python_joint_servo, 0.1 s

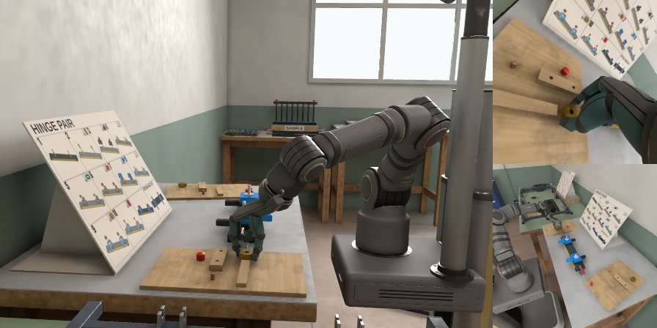R joints 76 -44 113 88 4 62 76, 389 335 22, 0 0 -100, 87 -50 0, 13, tips 13 20 105, 13 54 106, 5 37 61. Torso joints 402. Base. Camera 336 1143 327, 7 -98 -17, -100 -7 2
arm.servo_j([1.321, -0.767, 1.969, 1.543, 0.075, 1.079, 1.327])
arm.gripper.move(0.013)
arm.move_thumb(0.013, 0.020, 0.105)
arm.move_index(0.013, 0.054, 0.106)
arm.move_middle(0.005, 0.037, 0.061)
torso.move(0.402)
base.move(0.000, 0.000, 0.000)

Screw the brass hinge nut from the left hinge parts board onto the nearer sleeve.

arm.servo_j([1.312, -0.733, 1.940, 1.518, 0.058, 1.123, 1.304])
arm.gripper.move(0.000)
arm.move_thumb(0.014, 0.034, 0.101)
arm.move_index(0.015, 0.043, 0.102)
arm.move_middle(0.005, 0.037, 0.058)
